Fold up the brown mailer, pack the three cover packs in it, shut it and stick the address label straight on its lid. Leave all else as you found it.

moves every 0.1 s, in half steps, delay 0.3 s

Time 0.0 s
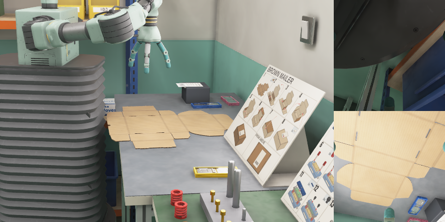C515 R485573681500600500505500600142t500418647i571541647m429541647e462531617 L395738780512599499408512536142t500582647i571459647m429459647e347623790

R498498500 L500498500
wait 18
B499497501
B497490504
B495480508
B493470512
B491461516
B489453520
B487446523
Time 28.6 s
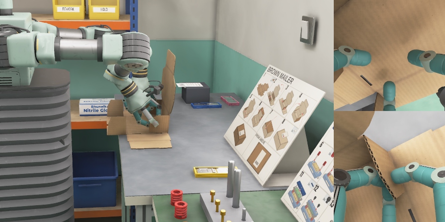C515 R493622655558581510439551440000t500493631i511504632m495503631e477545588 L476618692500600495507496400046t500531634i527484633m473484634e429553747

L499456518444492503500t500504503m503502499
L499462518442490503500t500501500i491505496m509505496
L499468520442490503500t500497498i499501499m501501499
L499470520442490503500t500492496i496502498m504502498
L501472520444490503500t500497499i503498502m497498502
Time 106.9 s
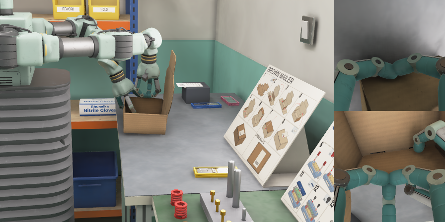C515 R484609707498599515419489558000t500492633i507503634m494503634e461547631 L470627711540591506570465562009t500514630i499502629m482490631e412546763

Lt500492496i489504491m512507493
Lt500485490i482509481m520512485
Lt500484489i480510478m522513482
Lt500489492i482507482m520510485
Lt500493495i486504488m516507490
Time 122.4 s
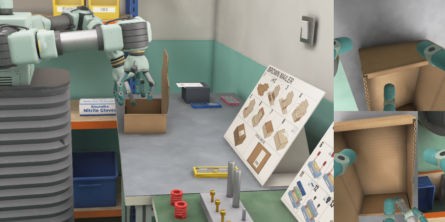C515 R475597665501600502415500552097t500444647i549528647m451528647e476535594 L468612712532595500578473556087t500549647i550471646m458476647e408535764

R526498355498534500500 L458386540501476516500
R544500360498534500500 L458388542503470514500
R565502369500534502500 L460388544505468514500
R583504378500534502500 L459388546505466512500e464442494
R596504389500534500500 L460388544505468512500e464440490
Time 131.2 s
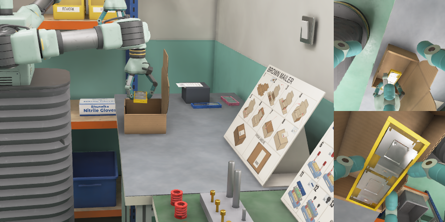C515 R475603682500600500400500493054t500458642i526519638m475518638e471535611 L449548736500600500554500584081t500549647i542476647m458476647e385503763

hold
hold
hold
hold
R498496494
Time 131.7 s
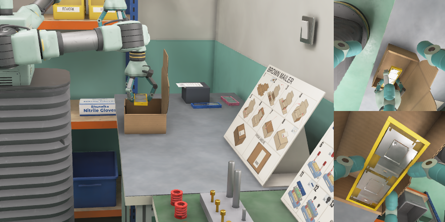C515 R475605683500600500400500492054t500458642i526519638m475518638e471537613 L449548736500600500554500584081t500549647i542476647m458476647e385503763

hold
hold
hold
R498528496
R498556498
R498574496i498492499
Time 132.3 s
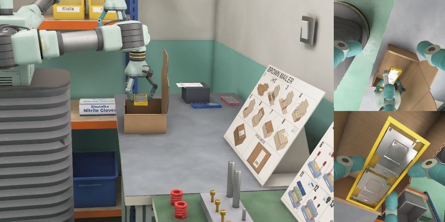C515 R475605682500600500400500492054t500458642i526519638m475518638e471537612 L449548736500600500554500584081t500549647i542476647m458476647e385503763

R500570498
R498562498
R498552498
R498540498
R498530498
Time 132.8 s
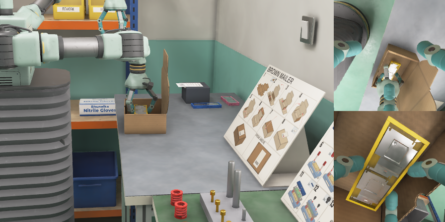C515 R475619682500600500400500492054t500458642i526519639m475518638e471547613 L449548736500600500554500584081t500549647i542476647m458476647e385503763

R498516498
R498506498
hold
hold
hold
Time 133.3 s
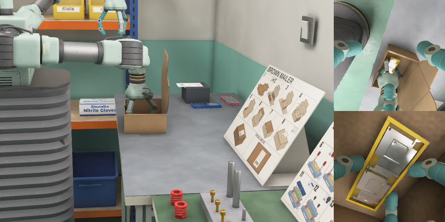C515 R475626682500600500400500492055t500458642i526518639m475518638e471551613 L449548736500600500554500584081t500549647i542476647m458476647e385503763

Rt500507498i499496499m501496499
Rt500501500i499500500m501500500
Rt500498502i501501502m499501502
Ri502501504m497501504
Rt500498504i504501506m496501506
Rt500495504i508503506m491503507
Rt500493503i512505504m487505505
Rt500492500i513504502m487504503
Rt500496499
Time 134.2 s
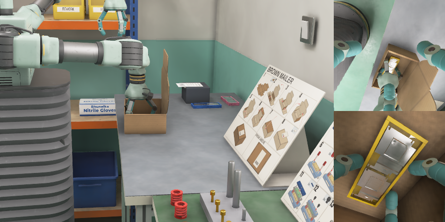C515 R475626682500600500400500492061t500455645i529520643m472520642e471552613 L449548736500600500554500584081t500549647i542476647m458476647e385503763

Rt500501499
hold
Ri504502500
Rt500501500
hold
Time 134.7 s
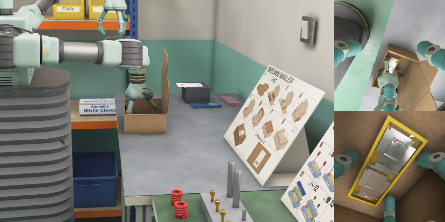C515 R475626683500600500400500492084t500448647i542524647m457525647e471551613 L449548736500600500554500584081t500549647i542476647m458476647e385503763

Ri502501500
Rm499501499
R498474498
R498430498
R498388492i500499500
R497372480i499499500
R492384454500498500500m500500501
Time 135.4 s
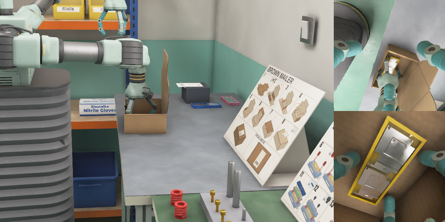C515 R475624682500600500400500492087t500449647i545526647m456525646e471551613 L449548736500600500554500584081t500549647i542476647m458476647e385503763

R490406423500496500500
R488434395500494502500i499500500
R487458377500492502500
R485476371498492502500
R483484369498492500500
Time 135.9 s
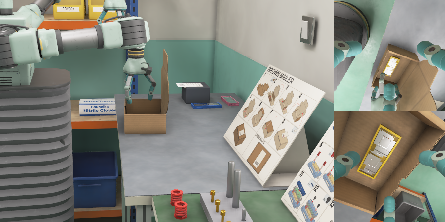C515 R474599671501600501401501490086t500449647i544525647m456526647e474532600 L449548736500600500554500584081t500549647i542476647m458476647e385503763

R483486369498492500500
R483488367500492500500
R483488367500492502500
R483488367500492502500
R486488393498492502500
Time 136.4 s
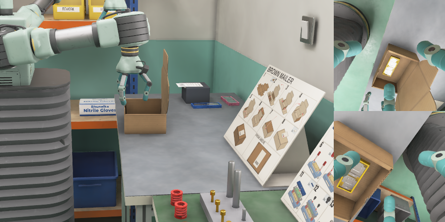C515 R470595642501600501401501483086t500449647i544525647m456526647e476528571 L449548736500600500554500584081t500549647i542476647m458476647e385503763

R491494437498496500500
R495496478
hold
hold
hold
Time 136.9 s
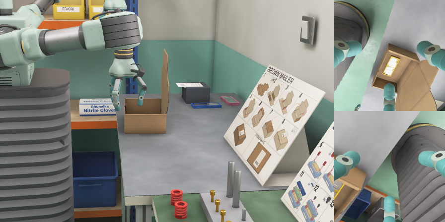C515 R468593622500600501402501479086t500449647i544525647m456526647e471527552 L449548735500600500554500584081t500549647i542476647m458476647e385503764

hold
hold
R498498498 B500504495
B499511485
B499518474
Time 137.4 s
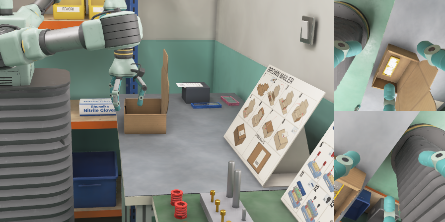C515 R468593622500600500402500479086t500449647i544525647m456526647e471527552 L449548736500600500554500584081t500549647i542476647m458476647e385503764

B499526464
B499533455
B499539446
B500544439
B500548432
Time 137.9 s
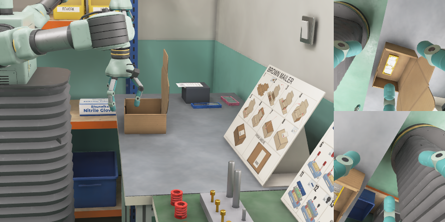C515 R464593621500600500401500488086t500449647i544525647m456526647e464527552 L456548736500600500562500579081t500549647i542476647m458476647e393503769

B500552427
B500555423
B501556421
B501557421
B500556422
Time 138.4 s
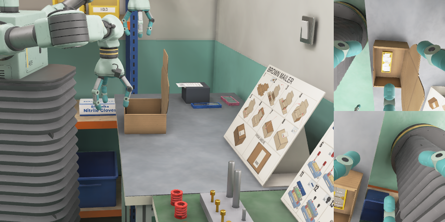C515 R455593622500600500401500513086t500449647i544525647m456526647e438527554 L475548736500600500579500561081t500549647i542476647m458476647e421503782

B500554424
B500552427
B500549432
B500544439
B500538447
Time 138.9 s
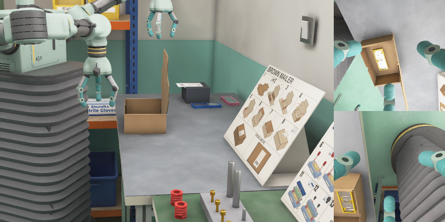C515 R444593627500600500410500544086t500449647i544525647m456526647e404527569 L499548728500600500595500533081t500549647i542476647m458476647e466503789

B499531456
B499525465
B499518475
B500510485
hold
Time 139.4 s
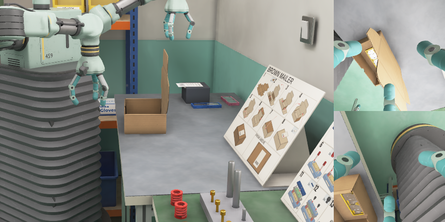C515 R439593631500600500419500559086t500449647i544525647m456526647e390527580 L511549721500600500599500515081t500549647i542476647m458476647e488503786

hold
hold
hold
hold
hold
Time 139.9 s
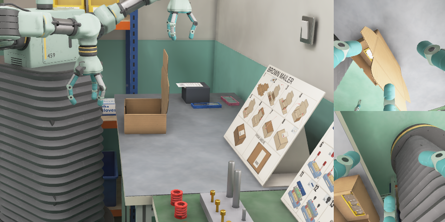C515 R438593631500600500422500562086t500449647i544525647m456526647e386527584 L513548718500600500599500512081t500549647i542476647m458476647e494503785

hold
hold
L526522529
L557548559500498500500
L578568582
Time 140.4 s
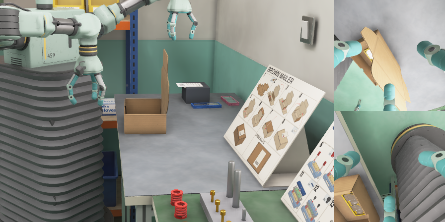C515 R438593631500600500422500562086t500449647i544525647m456526647e386527584 L513548719500600500599500512081t500549647i542476647m458476647e494503785

L583570589500498500500
L583570587500498498500
L582568584500496498500e504558532
L580568584
L580568584
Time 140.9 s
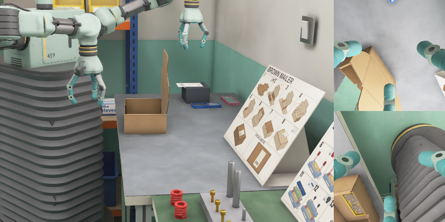C515 R438593631500600500422500562086t500449647i544525647m456526647e386527584 L530562735499600499599501513081t500549647i542476647m458476647e494514795

L581568586502498498500e507548510
L582568584
L582570584502496498500
L580568582
L576570578500496498500
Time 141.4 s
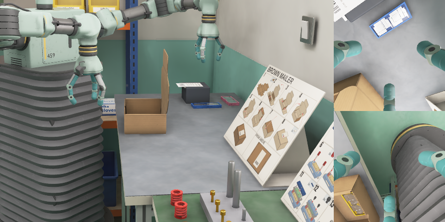C515 R438593631500600500422500562086t500449647i544525647m456526647e386527584 L547577752499600500599501515081t500549647i542476647m458476647e495523800

L570572572
L561576559
L550582545
L537588526
L523586511
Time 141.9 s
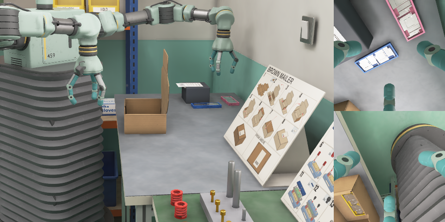C515 R438593631500600500422500562086t500449647i544525647m456526647e386527584 L565594770499600500599501517081t500549647i542476647m458476647e499531796

L512560503
hold
hold
hold
hold
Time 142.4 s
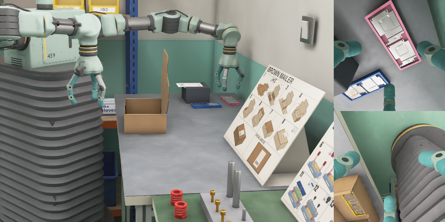C515 R438593631500600500422500562086t500449647i544525647m456526647e386527584 L572612775499600500599501517081t500549647i542476647m458476647e504541788

L496496500
hold
hold
L494494498
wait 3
L496522500500498500500
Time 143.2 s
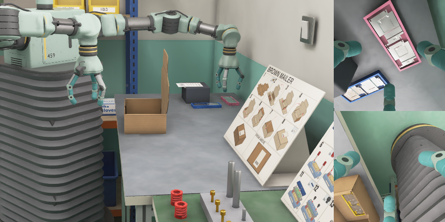C515 R438593631500600500422500562086t500449647i544525647m456526647e386527584 L572612775500600500599500517081t500549647i542476647m458476647e503541789

L498546502
L498560502
L498554502
L496546502
L496538500
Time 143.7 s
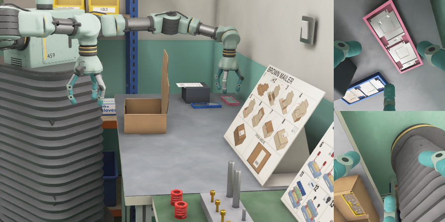C515 R438593631500600500422500562086t500449647i544525647m456526647e386527584 L572616775500600500598500518081t500549647i542476647m458476647e504543788

L496522500
hold
L496498500
hold
hold
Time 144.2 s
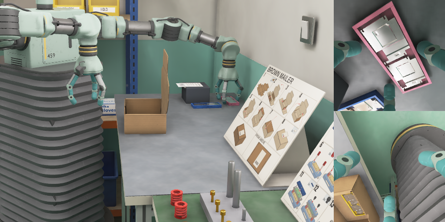C515 R438593631500600500422500562086t500449647i544525647m456526647e386527584 L572627775500600500598500518081t500549647i542476647m458476647e505548786

Lt500492496i493504496m507504495
Lt500488491i490506491m510506490
Lt500488490i490506490m509505492
Lt500497499i495503494m500500501
Lt500497501i499502500m501502500
Lt500493501i497504502m506506499
Lt500489498i493507500m511508495
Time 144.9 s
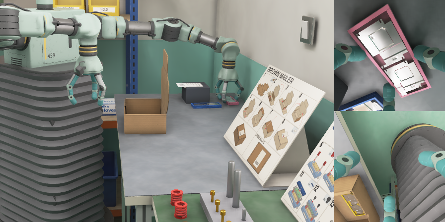C515 R438593631500600500422500562086t500449647i544525647m456526647e386527584 L572627775500600500598500518064t500542640i533479639m467480639e505549786

Lt500487497i490508498m511509495
Lt500487496m508508496
Li495507498m503507498
Li498507498m501507499
Li499508498
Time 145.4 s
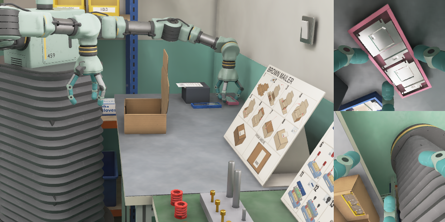C515 R438593631500600500422500562086t500449647i544525647m456526647e386527584 L572627775500600500598500518058t500542642i529481639m473481638e505549786

Li499509499m501508499
hold
Li500509499m500509499
hold
hold
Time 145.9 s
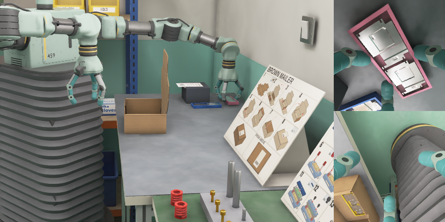C515 R438593631500600500422500562086t500449647i544525647m456526647e386527584 L572627775500600500598500518055t500542642i527481639m474481638e505549786

R498496500 L496494500i500509499m499508499
R498488500e504492500 L496486500e505490488
R498478500e504480500 L496476500e505480488
R496466500e502468500 L496464498e505468488
R496458500e502460500 L496454500e505462490
R496446500e502452502 L496444500e502452492
R498436500e502444502 L496434500e502448494
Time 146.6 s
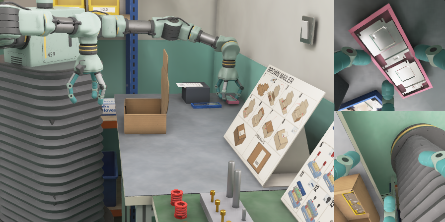C515 R438591631500600500422500562086t500449647i544525647m456526647e386524584 L572625775500600500598500518056t500543642i527482639m474482638e505545785

R498438500e502444502 L496436500e502448494
R498444500e502448502 L496440500e502452492
R496452500e504456500 L496448500e502458492
R496452500e504456500 L496450498e503458490
R496448500e504452500 L496448500e503454490
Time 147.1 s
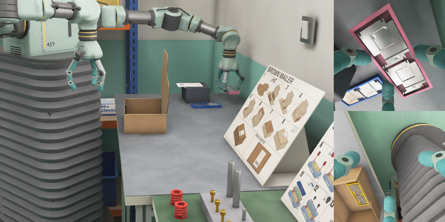C515 R438579631500600500422501562086t500449647i544525647m456526647e386514584 L572614775500600500598500518056t500543642i527482639m474482638e505535786

R496444500e504448500 L494442500e502448492
R496442500e504446502 L494440500e502448492
R496444500e504446502 L494440500e502448492
R498444500e504448502 L496442500e505450490
R498452500e504454500 L496448500e505456488
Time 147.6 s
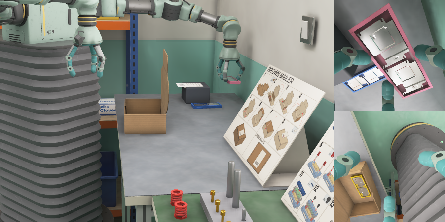C515 R438567631500600500422500562086t500449647i544525647m456526647e386500584 L572601775500600500598500518056t500543642i527482639m474482638e505521786

R498450500e504452500 L496446500e505454490
R496448500e504450500 L496446500e505452490
R496444500e504446500 L496442500e505448490
R496442500e504446500 L494440500e505448490
R496442500e504446502 L494438498e505448490
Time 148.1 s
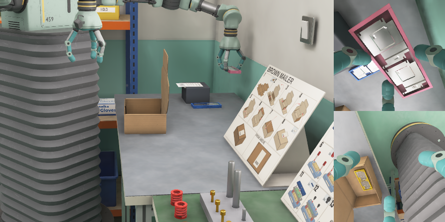C515 R438556631500600500422500562086t500449647i544525647m456526647e386491584 L572590775500600500598500518056t500543642i527482639m474482638e505512786

R496444500e504448502 L496442498e505450490
R496450500e504452500 L496448500e505456488
R498454500e504456500 L496452500e505458488
R498460500e506460500 L494458500e505462488
R496470500e506468500 L494466500e505468488
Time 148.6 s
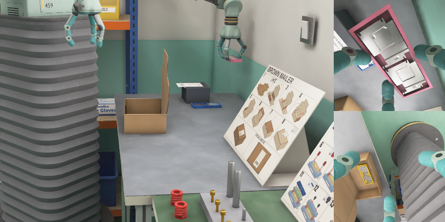C515 R438543631500600500422500562086t500449647i544525647m456526647e386476584 L572577775500600500598500518056t500543642i527482639m474482638e505497786

R496480500 L496478500
hold
hold
hold
hold
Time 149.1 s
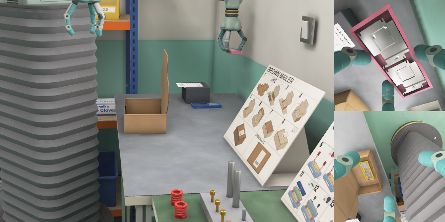C515 R438536631500600500422500562086t500449647i544525647m456526647e386469584 L572570775500600500598500518056t500543642i527482639m474482638e505491785

L494492500
hold
L482490491
L459482472
L438474455i501509499m498507500
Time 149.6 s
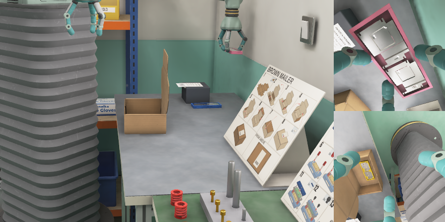C515 R438536631500600500422500562086t500449647i544525647m456526647e386469584 L572570775500600500598500518056t500543642i527482639m474482638e505491786

L421468440
L406464429
L394462420500502500500
L390460416
L388460414
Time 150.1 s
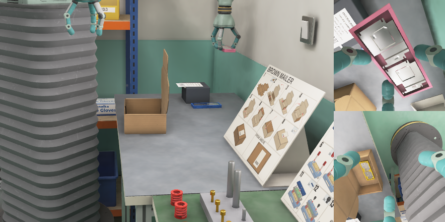C515 R438536631500600500422500562086t500449647i544525647m456526647e386469584 L560565765500600500598500518056t500543642i527482639m473482639e499485797

L389460412
L388460414500502502500
L388460414e511482481
L388460414e515480475
L388462414e522478461
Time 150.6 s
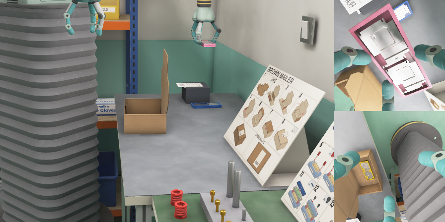C515 R438536631500600500422500562086t500449647i544525647m456526647e386469584 L538558748501600500599499517056t500543642i527482639m473482639e496483803

L388466414500502502500e527478453
L388472414
L389480412500504502500
L387488412500504502500
L387492410
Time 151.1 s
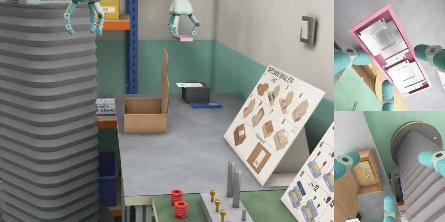C515 R438536631500600500422500562086t500449647i544525647m456526647e386469584 L513550728501600501599499516056t500543642i527482639m473482639e499479798

L387496410498504500500e537490378
L391504410498504500500
L397520410500506502500
L410542417500504502500
L434570426
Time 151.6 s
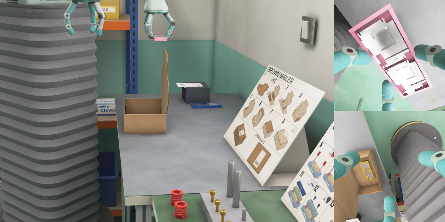C515 R438536631500600500422500562086t500449647i544525647m456526647e386469584 L488549708501600501599499513056t500543642i527482639m473482639e507476777

L461594438498502500500
L484612453
L500618464498502500500e495576452
L506620470
L509618472498502500500
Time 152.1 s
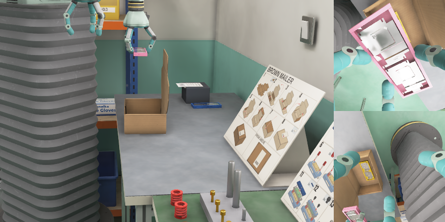C515 R438536631500600500422500562086t500449647i544525647m456526647e386469584 L472566690500600501599499510056t500543642i527482639m473482639e511488745

L507614474
L505610480
L503606486
L500586494
L500550498
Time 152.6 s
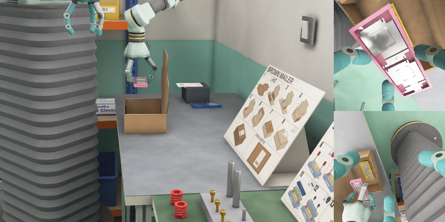C515 R438536631500600500422500562086t500449647i544525647m456526647e386469584 L474593683500600501600500509056t500543642i527482639m473482639e508506738

hold
hold
hold
R498498502
hold
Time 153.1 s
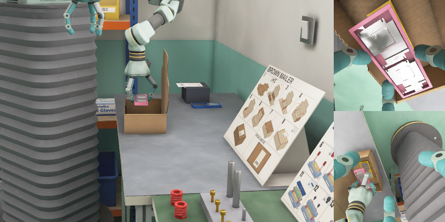C515 R438536631500600500422500562086t500449647i544525647m456526647e386469584 L475605682500600500600500509056t500543642i527482639m473482639e505514737

L500498502
L502498504
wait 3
L498522500500502500500
L498548500e489528487
L496564502
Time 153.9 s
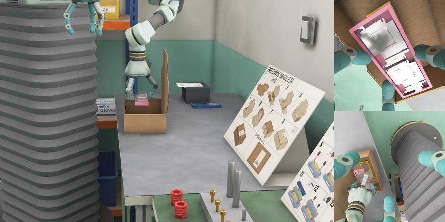C515 R438536631500600500422500562086t500449647i544525647m456526647e386469584 L475605683500600500600500509056t500543642i527482639m473482639e506514737

L498562502
L498552502
L498542502
L498532502
L498526502
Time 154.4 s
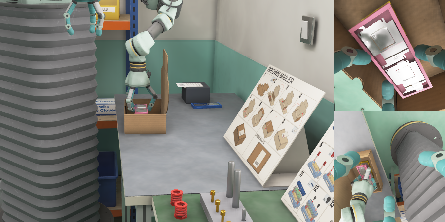C515 R438536631500600500422500562086t500449647i544525647m456526647e386469584 L475616682500600501600500508056t500543642i527482639m473482639e503520736

hold
hold
hold
L498498502
hold
